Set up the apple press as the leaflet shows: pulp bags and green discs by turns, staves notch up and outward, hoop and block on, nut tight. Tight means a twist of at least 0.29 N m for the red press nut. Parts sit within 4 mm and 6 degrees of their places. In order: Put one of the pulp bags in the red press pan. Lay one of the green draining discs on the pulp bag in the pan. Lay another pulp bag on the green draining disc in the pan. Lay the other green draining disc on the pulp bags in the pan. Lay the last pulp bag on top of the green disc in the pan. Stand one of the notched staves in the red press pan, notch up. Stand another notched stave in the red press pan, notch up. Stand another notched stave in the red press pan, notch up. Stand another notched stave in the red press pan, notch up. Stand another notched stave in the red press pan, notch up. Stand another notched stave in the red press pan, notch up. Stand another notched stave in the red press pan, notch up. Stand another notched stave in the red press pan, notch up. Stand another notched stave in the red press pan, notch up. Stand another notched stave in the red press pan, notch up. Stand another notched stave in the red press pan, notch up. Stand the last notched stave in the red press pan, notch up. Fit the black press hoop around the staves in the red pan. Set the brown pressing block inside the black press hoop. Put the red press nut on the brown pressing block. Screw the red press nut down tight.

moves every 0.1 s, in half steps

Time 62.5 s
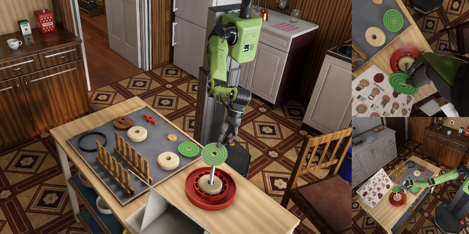C536 R553710496453547425525589540000t515540624i523556625m507555624r490543555e561695583

hold
hold
hold
hold
hold
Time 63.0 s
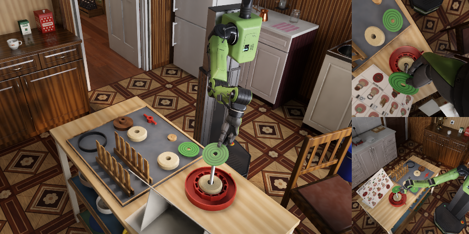C536 R555710495454547425524588540000t515540624i523556625m507555624r490543555e561695583

hold
hold
B500500500
Ri499489495m498490496
hold
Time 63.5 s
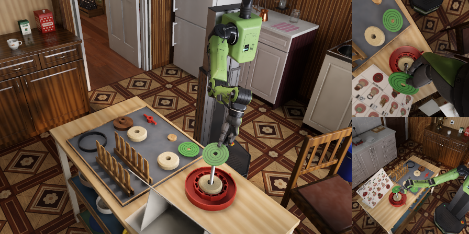C536 R555710495454547424524588540000t515540624i523555624m506555625r490543555e561695583

hold
hold
R498510500496496503500i498491496
R496520503491490508500
R495526505490486510500
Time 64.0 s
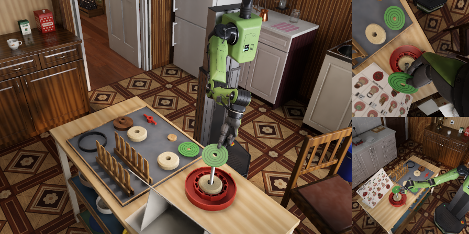C536 R555713495456542421519591538000t515540624i524555624m505555625r490543555e560698584

R495526505490486510500
R495524503490488510500
R495524503491488508500
R496528501495492505500
R500532500
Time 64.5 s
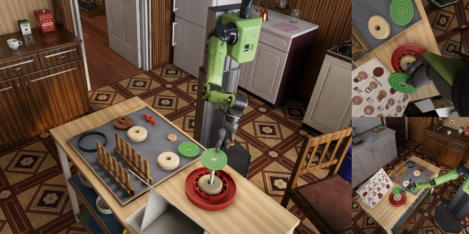C536 R553719496461534414510594533000t515540624i524555624m505555625r490543555e556706590

R500534500
R502536502
R502552500504502497500
R502568500507504496500
R502576498507504496500
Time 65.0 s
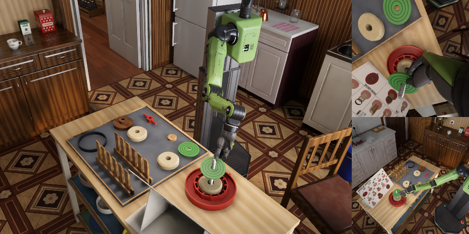C536 R554731496460537416512593535000t515540624i524555624m505555625r490543555e557709592

R502576498507502496500
R502568500505502497500
R502556500505502497500
R502542500504500499500
R502528500t502521491i498492497m500492496
